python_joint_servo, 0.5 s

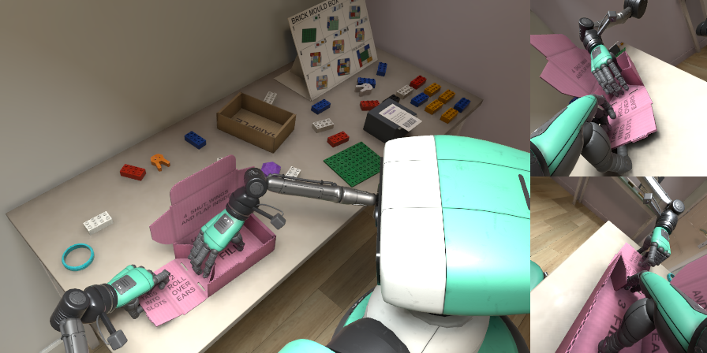R joints 49 26 -52 91 73 -70 -44, 472 4 15, 1 3 -100, 4 100 3, 96, tips 15 -11 122, 21 99 126, 4 105 126, -12 106 122, -29 106 101. L joints 43 47 -43 79 110 -68 -79, 503 178 8, 3 -30 -95, -8 95 -31, 28, tips 16 -17 107, 16 -76 107, 6 -44 74, -10 -40 66, -21 -39 59. Torso joints 244. Base. Camera 8 378 945, 46 -51 -73, -70 -71 5
right.servo_j([0.856, 0.451, -0.903, 1.583, 1.279, -1.228, -0.766])
right.gripper.move(0.096)
right.move_thumb(0.015, -0.011, 0.122)
right.move_index(0.021, 0.099, 0.126)
right.move_middle(0.004, 0.105, 0.126)
right.move_ring(-0.012, 0.106, 0.122)
right.move_little(-0.029, 0.106, 0.101)
left.servo_j([0.755, 0.813, -0.748, 1.377, 1.923, -1.195, -1.384])
left.gripper.move(0.028)
left.move_thumb(0.016, -0.017, 0.107)
left.move_index(0.016, -0.076, 0.107)
left.move_middle(0.006, -0.044, 0.074)
left.move_ring(-0.010, -0.040, 0.066)
left.move_little(-0.021, -0.039, 0.059)
torso.move(0.244)
base.move(0.000, 0.000, 0.000)

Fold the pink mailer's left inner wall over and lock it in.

right.servo_j([0.863, 0.431, -0.928, 1.542, 1.253, -1.235, -0.759])
right.move_thumb(0.014, -0.008, 0.123)
right.move_index(0.021, 0.098, 0.126)
right.move_middle(0.000, 0.110, 0.126)
right.move_ring(-0.012, 0.107, 0.122)
right.move_little(-0.030, 0.109, 0.098)
left.servo_j([0.700, 0.816, -0.642, 1.559, 2.073, -1.187, -1.323])
left.gripper.move(0.018)
left.move_thumb(0.016, -0.025, 0.105)
left.move_index(0.017, -0.069, 0.105)
left.move_middle(0.006, -0.044, 0.071)
left.move_ring(-0.010, -0.040, 0.063)
left.move_little(-0.020, -0.039, 0.056)
